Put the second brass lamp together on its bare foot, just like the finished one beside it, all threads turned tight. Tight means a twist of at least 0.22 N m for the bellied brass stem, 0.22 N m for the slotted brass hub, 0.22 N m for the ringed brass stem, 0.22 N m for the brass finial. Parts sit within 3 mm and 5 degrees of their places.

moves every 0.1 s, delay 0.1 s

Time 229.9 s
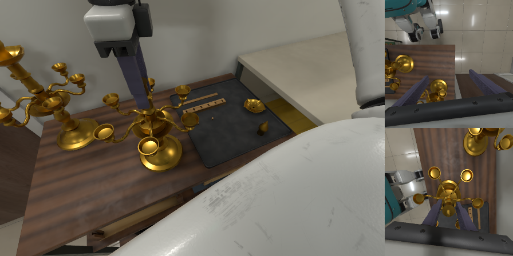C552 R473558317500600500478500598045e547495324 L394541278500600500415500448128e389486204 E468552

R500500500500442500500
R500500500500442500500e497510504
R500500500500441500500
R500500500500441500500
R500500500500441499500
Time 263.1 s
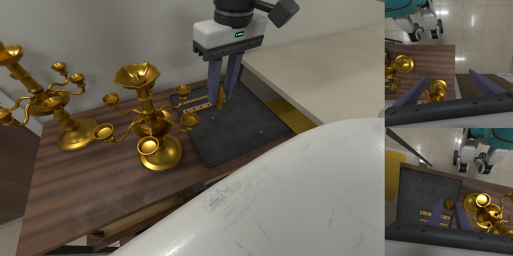C552 R515563325501600500413501451033e588509321 L394540278500600500415500448128e389486204 E468552

R463446492500479501500e458471502
R462446492500479500500e456471498
R462447492501478500500e454471494
R462447492501478501500e456468486
R463447492500479501500e456468480
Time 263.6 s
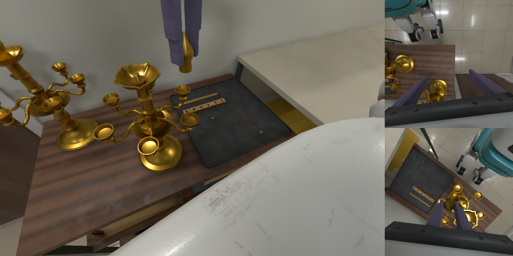C552 R496537321501600500438500422033e564493322 L394540278500600500415500448128e389486204 E468552

R465449493501480501500e455472477
R467456493501482501500e460472472
R473475494501485501500e471481477
R480494496501489501500e482494490
R489512499500493500500e494503502
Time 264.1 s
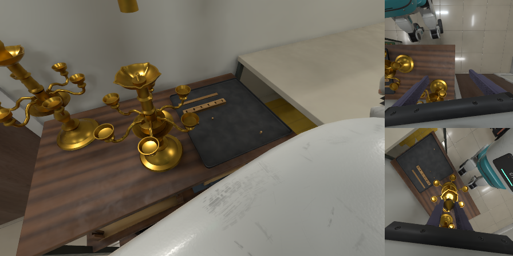C551 R476510317500600500474500404033e542478310 L394540278500600500415500448128e389486204 E468552

R495522500500497500500e504507508
R499525500e509508510
R500525500e509508510
R500525500e508509509
R500526500e507509509
